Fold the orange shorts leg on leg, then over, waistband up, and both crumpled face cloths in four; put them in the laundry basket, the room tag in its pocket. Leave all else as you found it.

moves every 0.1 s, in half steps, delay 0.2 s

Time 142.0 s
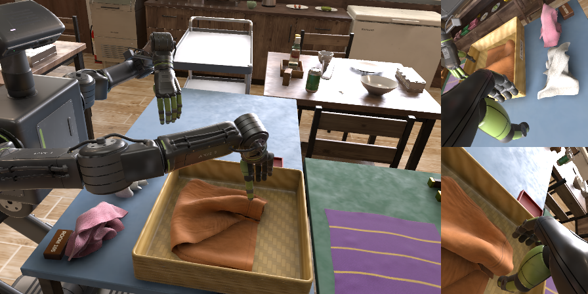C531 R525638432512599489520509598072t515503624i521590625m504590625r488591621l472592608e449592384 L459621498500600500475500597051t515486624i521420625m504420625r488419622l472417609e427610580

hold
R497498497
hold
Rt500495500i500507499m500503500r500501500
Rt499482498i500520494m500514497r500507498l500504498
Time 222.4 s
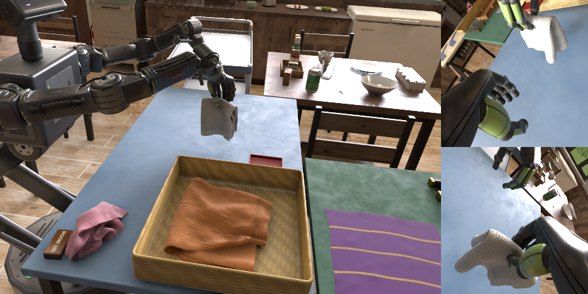C531 R503623528516599499536496593007t514540623i521561625m504562624r488559622l472560609e429591464 L492626579500600500424500565041t515481624i521425625m504425625r488424622l472423609e419612635

R499468456507528501500
R499468453507528501500t503513495
R500470449507530501500e483476457
R500472446507530501500i500491497e481474457
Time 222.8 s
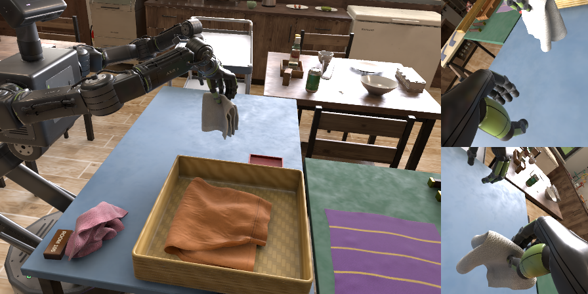C531 R504616519514599501555491583007t513540622i521561625m504562624r488558622l472559609e427588454 L492626579500600500424500565041t515481624i521425625m504425625r488424622l472423609e419612635

R500474443507528501500
R500478446507526501500
R500482452506522500500
R497488466503516500500
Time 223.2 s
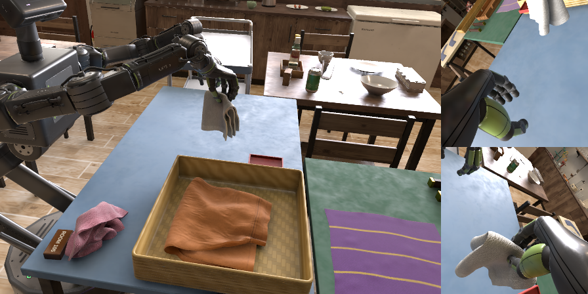C531 R504611508514599503571488569007t513540622i521561625m504562624r488558622l472559609e423583445 L492626579500600500424500565041t515481624i521425625m504425625r488424622l472423609e419612635

R497492480503510500500
R499496490
hold
hold
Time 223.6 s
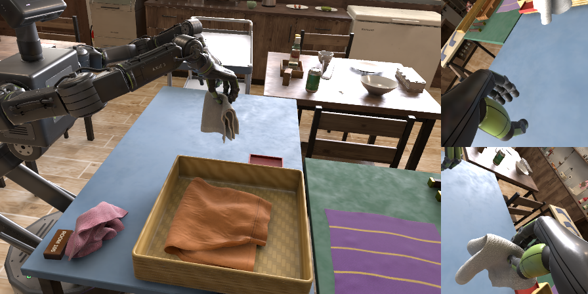C531 R504610503514599504577486563007t513540622i521561625m504562624r488558622l472559609e421582441 L492626579500600500424500565041t515481624i521425625m504425625r488424622l472423609e419612635

hold
hold
hold
hold
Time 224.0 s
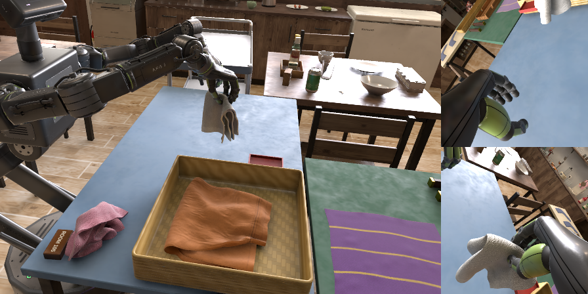C531 R505610503514599504577486563007t513540622i521561625m504562624r488558622l472559609e421582441 L492626579500600500424500565041t515481624i521425625m504425625r488424622l472423609e419612635

hold
hold
hold
hold
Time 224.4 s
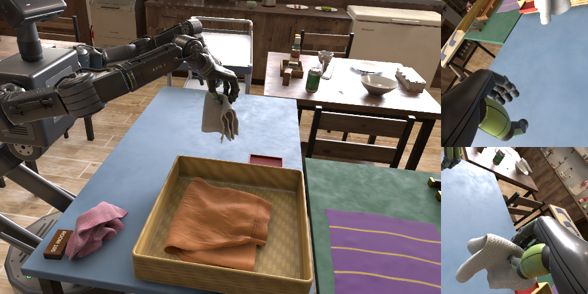C531 R505610503514599504577487563007t513540622i521561625m504562624r488558622l472559609e421582441 L492626579500600500424500565041t515481624i521425625m504425625r488424622l472423609e419612635

hold
hold
R497496491500502500500
R500494483500504497500
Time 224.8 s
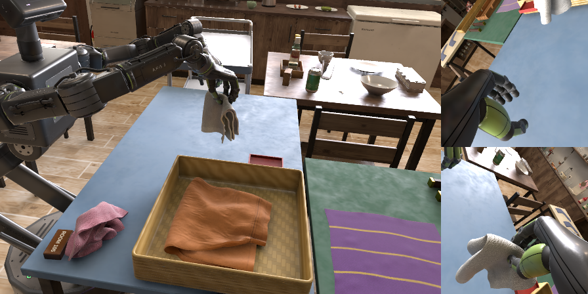C531 R505610503514599504577487563007t513540622i521561625m504562624r488558622l472559609e421582441 L492626579500600500424500565041t515481624i521425625m504425625r488424622l472423609e419612635

R503492466501508496500
R505490453501512493500
R508488442501516490500
R510488436503518489500e478494463
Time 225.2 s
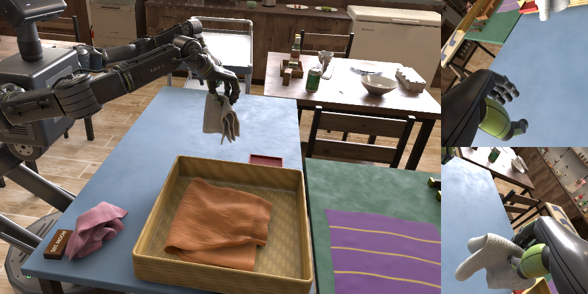C531 R506609497517598504580484558006t513540622i521561625m504563624r488558622l472559609e419582437 L492626579500600500424500565041t515481624i521425625m504425625r488424622l472423609e419612635

R510490434503518489500
R509492435503518489500
R509494435503520489500
R510492436503520489500
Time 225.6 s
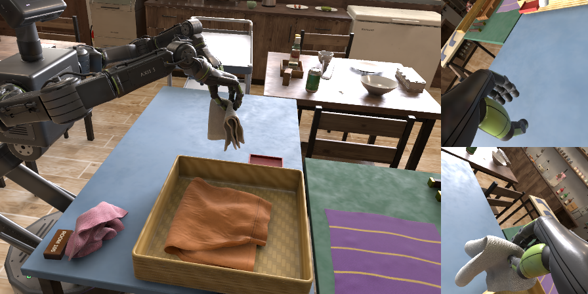C531 R509607483525597503585476547006t513540622i521561625m504563624r488558622l472559609e415582429 L492626579500600500424500565041t515481624i521425625m504425625r488424622l472423609e419612635

R510492436501518490500
R510494436501518490500e482500476
R509496435503518489500e482498476
R509496435503518489500
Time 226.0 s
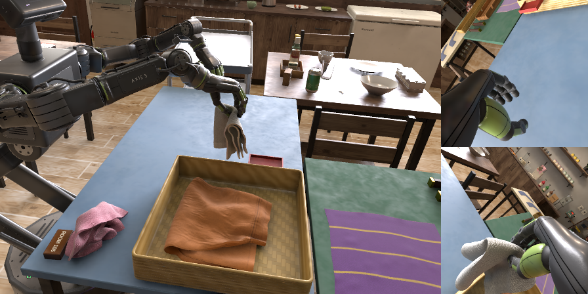C531 R512606470533594500589469534006t512540622i521561625m504563624r488558622l472559609e411582422 L492626579500600500424500565041t515481624i521425625m504425625r488424622l472423609e419612635

R510496436501518490500
R510498436501518490500
R509498438503518489500
R510498439503518489500
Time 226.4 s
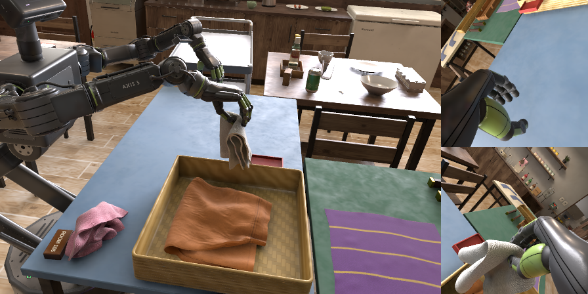C531 R515606456540592497590461522006t512541622i521561625m504563624r488558622l472559609e407583417 L492626579500600500424500565041t515481624i521425625m504425625r488424622l472423609e419612635

R510496439503520489500
R509498438503520489500e490506487
R509500438500516489500e487504487
R510502439499514487500
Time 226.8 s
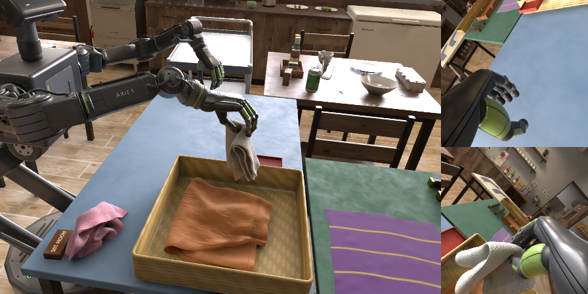C531 R518606443547588493588454508006t512541622i521561625m504563624r488558622l472559609e404585414 L492626579500600500424500565041t515481624i521425625m504425625r488424622l472423609e419612635

R510506439497512486500
R509512441497512486500
R509516441497512486500
R509518441497514486500
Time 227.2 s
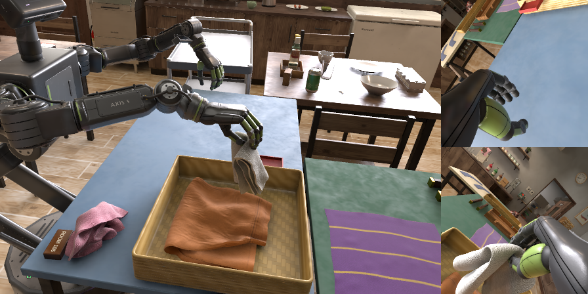C531 R521607430554583487584446501006t512541622i521561625m504563624r488558622l472559609e402588411 L492626579500600500424500565041t515481624i521425625m504425625r488424622l472423609e419612635

R510522442499514487500
R510524442499512487500
R510526442497512486500
R509528444497512486500e500532494
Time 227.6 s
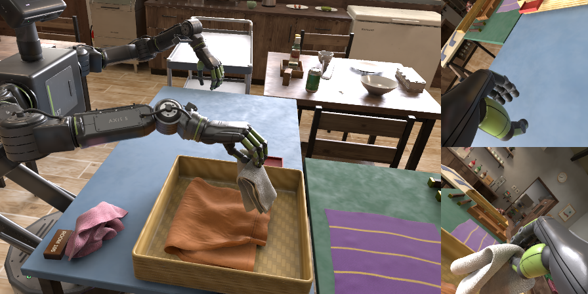C531 R524612417560578481578438494006t512541622i522561625m504563625r488558622l472559609e402595408 L492626579500600500424500565041t515481624i521425625m504425625r488424622l472423609e419612635

R507526448499512487500e503528497
R506522455497510489500
R503514469499508493500
R502508482500504494500
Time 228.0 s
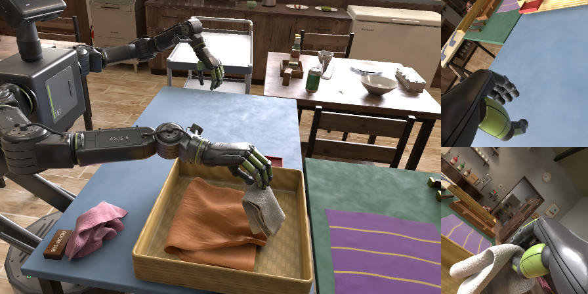C531 R526618405565572474572431489006t512541622i522561625m504563625r488558622l472559609e402601407 L492626579500600500424500565041t515481624i521425625m504425625r488424622l472423609e419612635

R501500493
R499498499
hold
hold
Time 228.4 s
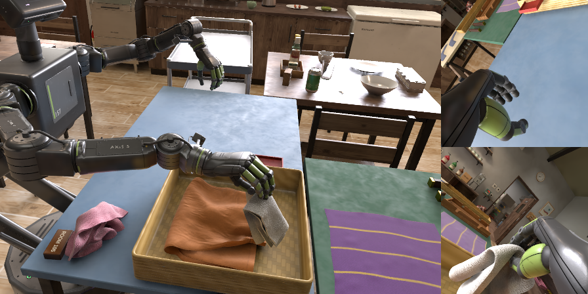C531 R527619403566570473570429488006t512541622i522561625m504563625r488558622l472559609e402603407 L492626579500600500424500565041t515481624i521425625m504425625r488424622l472423609e419612635

hold
hold
hold
hold
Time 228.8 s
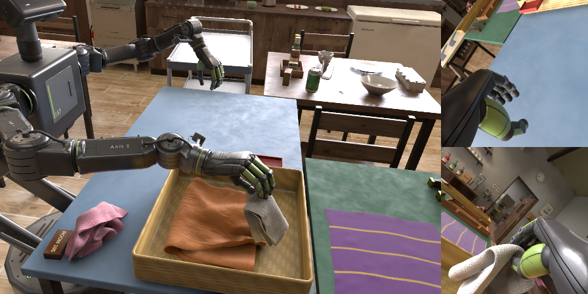C531 R527619403566570473570429488006t512541622i522561625m504563625r488558622l472559609e402603407 L492626579500600500424500565041t515481624i521425625m504425625r488424622l472423609e419612635

hold
R499498501
hold
hold
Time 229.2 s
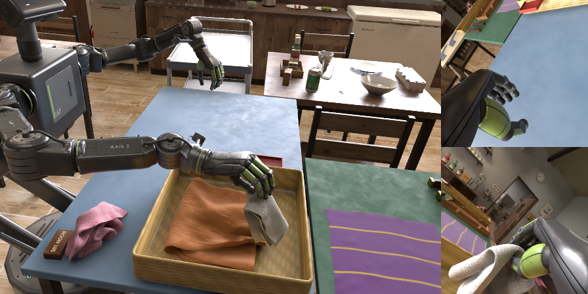C531 R527619403566570473570429488006t512541622i522561625m504563625r488558622l472559609e402603407 L492626579500600500424500565041t515481624i521425625m504425625r488424622l472423609e419612635

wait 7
R496500501
R493502501
R491506503
R491506503
R490508501
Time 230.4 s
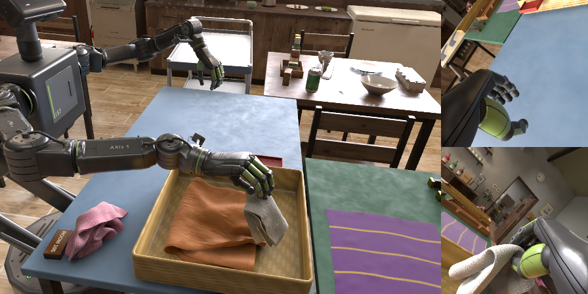C531 R526620403566570473570429488006t512541622i522561625m504563625r488558622l472559609e401604406 L492626579500600500424500565041t515481624i521425625m504425625r488424622l472423609e419612635

R490506501
R492506500
R492506500
R491506503
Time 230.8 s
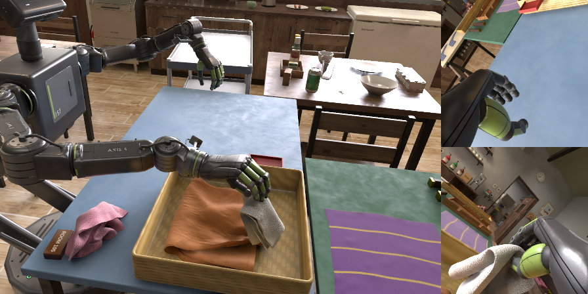C531 R524622403566570473570429488006t512541622i522561625m504563625r488558622l472559609e400605405 L492626579500600500424500565041t515481624i521425625m504425625r488424622l472423609e419612635

R490506504
R491506503501502499500
R490506501
R490506501
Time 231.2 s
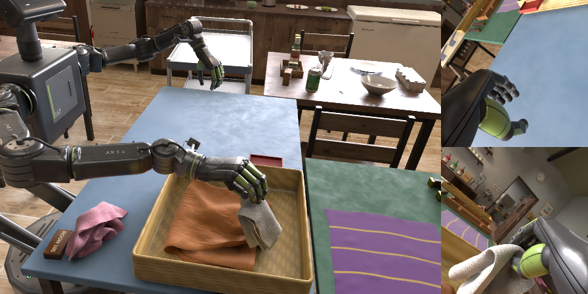C531 R523624404566570473570429487006t512541622i522561625m504563625r488558622l472559609e399607404 L492626579500600500424500565041t515481624i521425625m504425625r488424622l472423609e419612635

R490506501
R491506503
R491506503
R490506501
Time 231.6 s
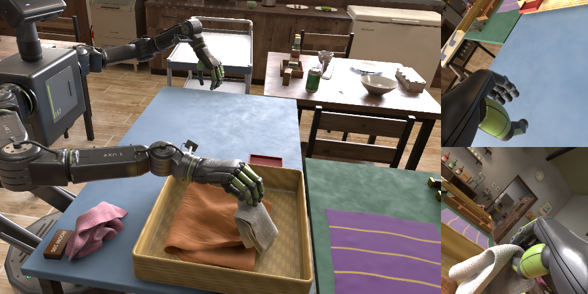C531 R521626404566570473569429487006t512541622i522561625m504563625r488558622l472559609e398608403 L492626579500600500424500565041t515481624i521425625m504425625r488424622l472423609e419612635

R490506501
R490506501
R490506501
R490506501
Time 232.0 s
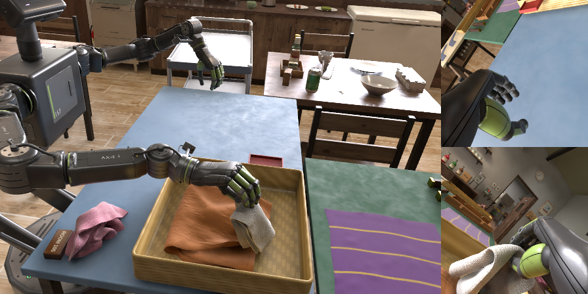C531 R520628404566570473569429487006t512541622i522561625m504563625r488558622l472559609e396609402 L492626579500600500424500565041t515481624i521425625m504425625r488424622l472423609e419612635

R491506503501500501500
R490504501
R490504501500500503500
R489506503500500503500
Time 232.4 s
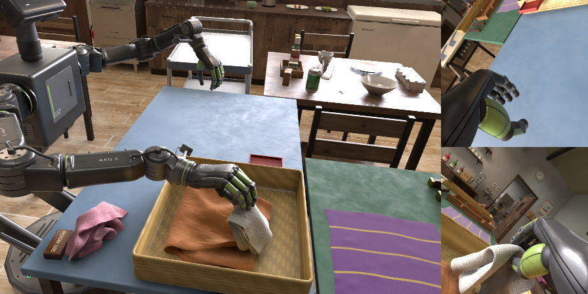C531 R518630405566570473570430486006t512541622i522561625m504563625r488558622l472559609e395610402 L492626579500600500424500565041t515481624i521425625m504425625r488424622l472423609e419612635

R489504503500500503500
R490506501500500503500
R490504501500500503500
R491506503501500504500
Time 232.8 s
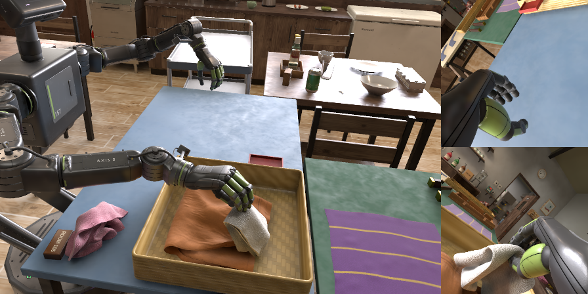C531 R516631405564572473571431486006t512541622i522561625m504563625r488558622l472559609e394610401 L492626579500600500424500565041t515481624i521425625m504425625r488424622l472423609e419612635

R490504501
R490504501501500501500
R490504501501500501500
R489504503500500503500e496492496
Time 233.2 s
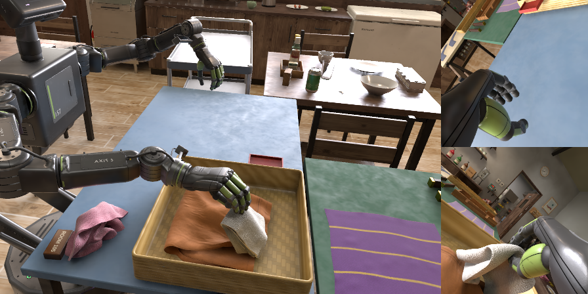C531 R514633405563573474573433486006t512541622i522561625m504563625r488558622l472559609e393610400 L492626579500600500424500565041t515481624i521425625m504425625r488424622l472423609e419612635

R489504503500500503500
R490502501500500503500
R490506501501500504500
R490504501
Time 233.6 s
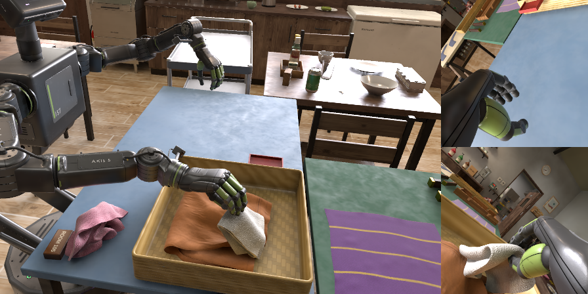C531 R512634406561575474574434486006t512541622i522561625m504563625r488558622l472559609e391609399 L492626579500600500424500565041t515481624i521425625m504425625r488424622l472423609e419611635

R489504503500500503500
R489504503500500503500
R490504501
R490504501501500501500
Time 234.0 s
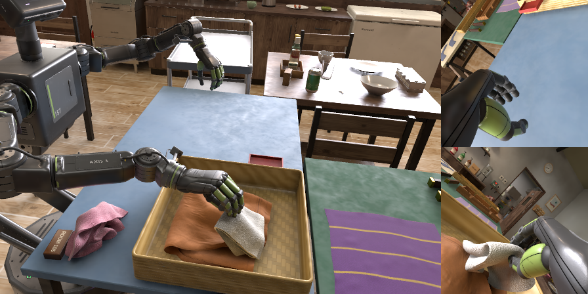C531 R510636406559576474576436486006t512541622i522560625m504563624r488558622l472559609e390609399 L492626579500600500424500565041t515481624i521425625m504425625r488424622l472423609e419611635

R490504501501500504500
R490504501
R491506503500500503500
R490506501501500504500
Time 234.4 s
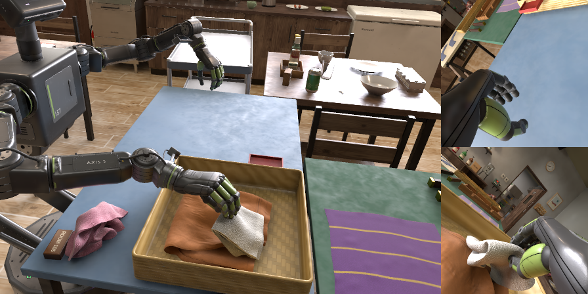C531 R509638406558578475577438485006t512541622i522560625m504563624r488558622l472559609e389609398 L492626579500600500424500565041t515481624i521425625m504425625r488424622l472423609e419611635

R489506503501500504500
R489504503
R490504501500500503500
R490504501501500504500
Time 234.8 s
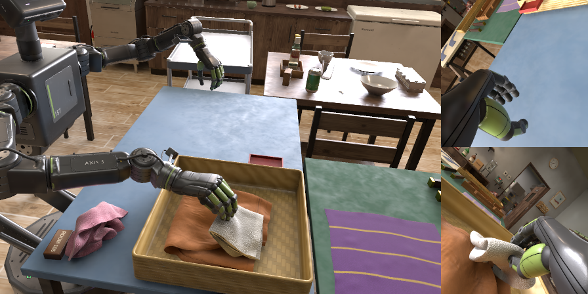C531 R507639407556579476579440485006t512541622i522560625m504563624r488558622l472559609e388609397 L492626579500600500424500565041t515481624i521425625m504425625r488424622l472423609e419611635

R491504503501500504500
R491504503501500504500
R490504501
R490504501500500503500
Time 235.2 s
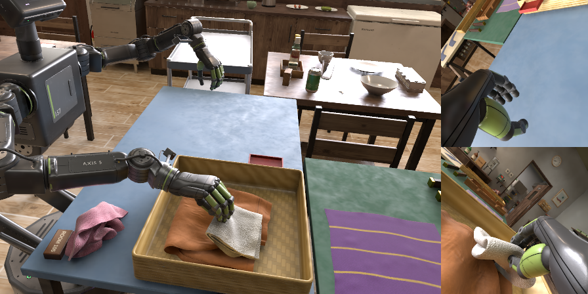C531 R505641407554581476580442485006t512541622i522560625m504563624r488558622l472559609e387608397 L492626579500600500424500565041t515481624i521425625m504425625r488424622l472423609e419611635

R490506501500500506500
R490504501
R490504501501502504500
R489506503
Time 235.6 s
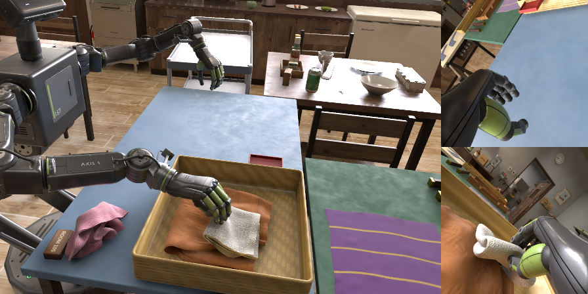C531 R503643407551583476582445485006t512541622i522560625m504563624r488558622l472559609e386608397 L492626579500600500424500565041t515481624i521425625m504425625r488424622l472423609e419611635

R490504504501500504500
R490504501
R490504501500500503500
R490506501501500504500
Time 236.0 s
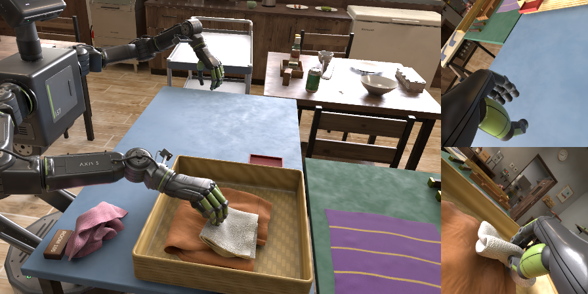C531 R501644408549584477583447484006t512540622i522560625m504563624r488558622l472559609e385608396 L492626579500600500424500565041t515481624i521425625m504425625r488424622l472423609e419611635

R491506503501500504500
R491504503500500503500
R494502503500500503500
hold
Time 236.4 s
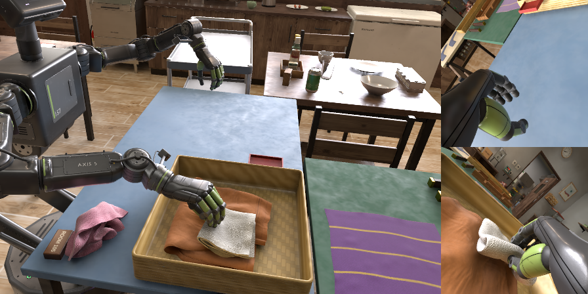C531 R500646408547585477585449484006t512540622i522560625m504563624r488558622l472559609e385608396 L492626579500600500424500565041t515481624i521425625m504425625r488424622l472423609e419611635

hold
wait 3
L499498499500502500500
L497496494
R497498500500500503500 L494496489500504500500
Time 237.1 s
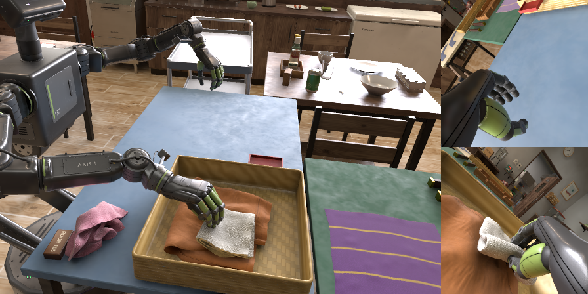C531 R499646408546586477585450484006t512540622i522560625m504563624r488558622l472559609e385608396 L492626579500600500424500565041t515481624i521425625m504425625r488424622l472423609e419611635

L492496483
R497498500501500504500t504512496 L490496479500504500500
R497500503501500504500t504511496m500496499 L490494473499506499500
R497498503501500504500t504507498i499495499m500497500r500501500l500502500 L490494470499508499500
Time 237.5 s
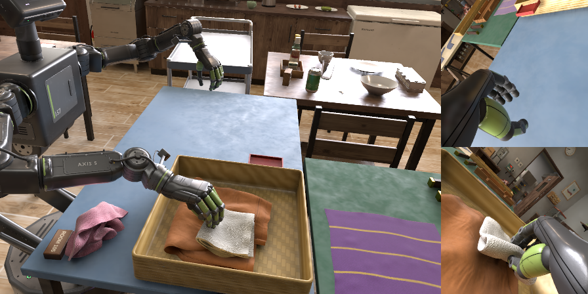C531 R499646408544587478586452483006t512540622i521560625m504563624r488558622l472559609e385608396 L491626576500600500426499567041t515481624i521425625m504425625r488424622l472423609e421611634

R496498501501500504500t503496501i499501500m500501501r500505500l500506500 L489496469500506500500
R496496501500500506500t503489502i500505501m500503501r500507500l500508500 L488496467500506500500
R496496501501500507500t503488501i500506500m500504500r500507499l500507500 L486494466500506500500
R496496501501500507500t502487501i500507500m500505500r500506500l500506500 L483494463500508500500
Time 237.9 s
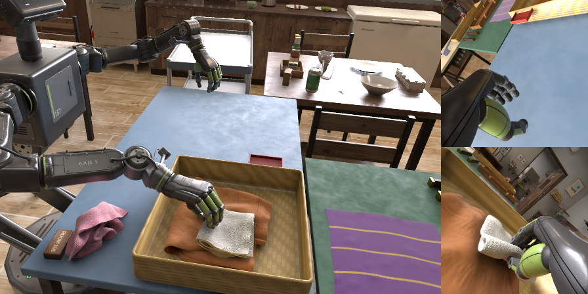C531 R498647408541589478588455483013t514535624i521562625m504564625r488562622l472564609e386607396 L489625569500600500429500571041t515481624i521425625m504425625r488424622l472423609e423612632

R496498499503500509500t500493500r500504500e507484504 L483494463500508500500
R496496499503500509500t500495500i500505500m500504500r500505500l500505500 L483494460500508500500
R496494501503500509500t500496500i500504500m500505500r500506500l500506500 L482494459500508500500
R496496501504500510500t500496500i500504500m500505500r500505500 L481494457500508500500
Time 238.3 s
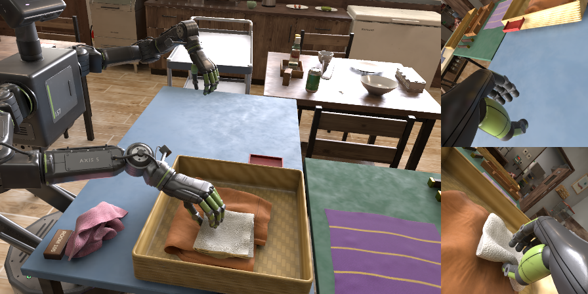C531 R498647408535591480590461483031t515524624i521569625m504569625r488569622l472571609e386604397 L486624560500600500433500575041t515481624i521425625m504425625r488424622l472423609e426612628

R496496501504500510500t500495500i500505500m500505500r500505500l500505500 L481494455500510500500e513492485
R496494501503498509500i500504500m500504500r500504500l500504500 L479494453500510500500
R494494500503498509500t500495500i500505500m500505500r500505500l500505500 L478494452499508499500
R494494500504500510500t500496500i500504500r500504500l500504500 L476496450499508499500
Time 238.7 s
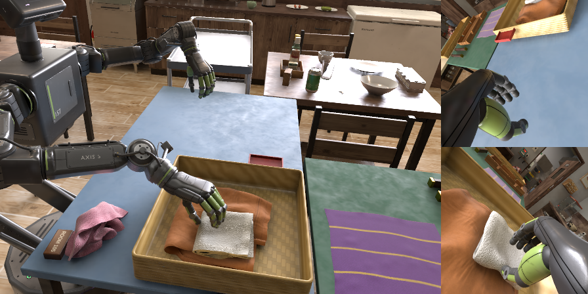C531 R497646409529594483593468482042t515518624i521575625m504575625r488575622l472578609e387602397 L482623551500600501439499579041t515481624i521425625m504425625r488424622l472423609e429610625

R494494500503500511500t500495500i500505500m500505500r500505500l500505500 L478494449500508500500
R496494501501500510500t500496500i500504500r500504500l500504500 L478494449500508500500
R496494501503500509500t500496500i500504500m500504500r500504500l500504500 L475494446499510501500
R496490501506500509500t500497500r500503500 L474494442499510501500
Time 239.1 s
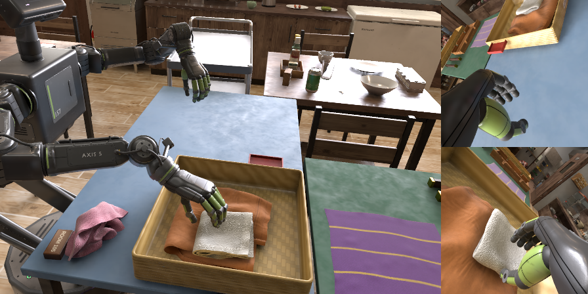C531 R496646408522596484595476482053t515513624i521581625m504581625r487581622l472583609e389601398 L477623539500600501443500582041t515481624i521425625m504425625r488424622l472423609e433610619

R496484501506498509500t500497500i500502500m500503500r500503500l501502500 L474494439500510500500
R497474500506496509500 L472494435499512499500
R496464499506496509500t500498500i500502500l500501500 L471494430499514499500
R496458499506496509500r500501500l500501500 L471494428500514500500
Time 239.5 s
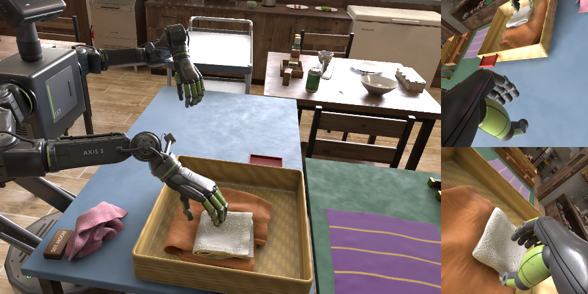C531 R495643409515598489597483482059t515510624i521583625m503584625r487585622l473587609e390599399 L472622526500600500451500587041t515481624i521425625m504425625r488424622l472423609e437609610

R496454499504496507500 L469494426500514500500
R494454497504496507500e506492506 L469496426500514500500e516488445
R492456497503494509500t500502500i500499500r500499500l500499500e508480509 L469498426497514500500
R490460496503490509500t500501500 L469498429497514500500
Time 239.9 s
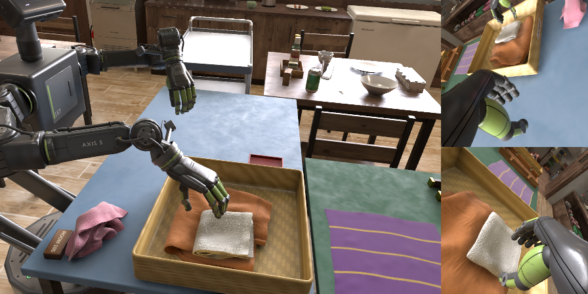C531 R494634408510599493598489485061t515509624i521585625m503584625r487585622l472588609e391597400 L466621510500600501460499592041t515481624i521425625m504425625r488424622l472423609e442607598

R486460494503488506500r500498500l500498500 L469498432500514500500
R480462494504486504500t500506500i500497500m501498500 L469498429500514500500
R475460491504486504500t500502500m501497500r500498500l500498500 L469498429499514499500
R470462490503486506500t500506500i500497500m500498500 L469496429499514499500
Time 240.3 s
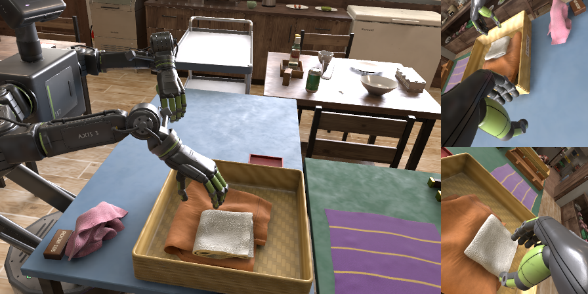C531 R491626406505600496600494493058t515511624i521583625m504584625r487584622l473585609e391593401 L460621494500600501470499595041t515481624i521425625m504425625r488424622l472423609e444606585

R469462488503486506500t500500499m500498500r500498500l500498500 L469496432500514500500
R470466490503488506500t500505500i500497500 L472498438500512500500
R473470493503490503500t500499500i500499500m500499500 L476498447499510499500
R479478496503492503500m500499500r500499500 L482498464497508500500
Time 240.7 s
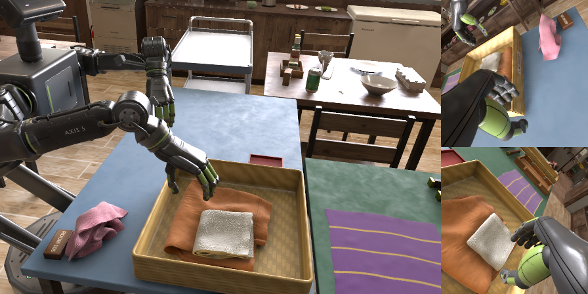C531 R485619404502600499600498503051t515515624i521580625m504581625r487582622l473583609e388592400 L453621478500600501480499598041t515481624i521425625m504425625r488424622l472423609e445604571

R486486497i500501500 L489498480
R494492500 L494498491500502500500
Rt500499500
R497496503
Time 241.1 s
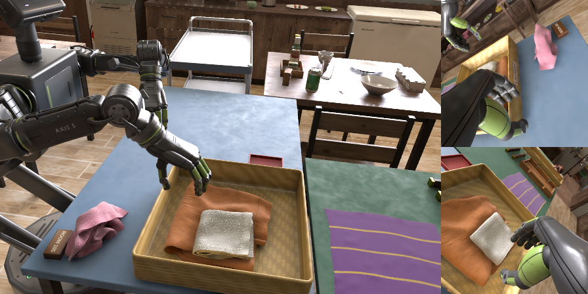C531 R482616402500600500600500507051t515514624i521580625m504580625r487581622l473583609e387591399 L451621472500600500484500599041t515481624i521425625m504425625r488424622l472423609e444604566

hold
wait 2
L499498504
L500498506
R499498504 L500498506
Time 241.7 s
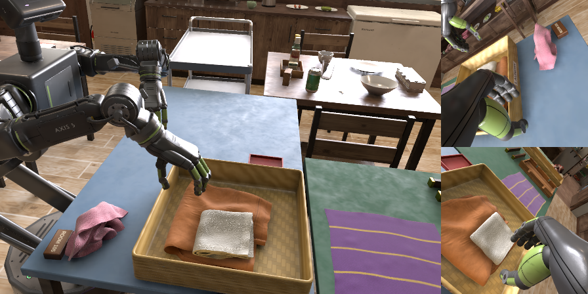C531 R482616402500600500600500507052t515514624i521580625m504580625r487581622l473583609e387591399 L451621472500600501484499599041t515481624i521425625m504425625r488424622l472423609e444604566

hold
hold
hold
R494498500500496500500
